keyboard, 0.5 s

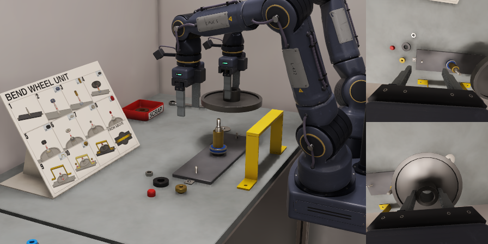R 151 495 1708, 0 100 0, 45 -1 89, 54. L 13 474 1489, 0 100 0, 45 0 89, 80. Base. Camera 1527, 0 33 94, 100 1 0

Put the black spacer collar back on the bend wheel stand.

R> a41 r19 s101 x9 L> a65 f37 s71
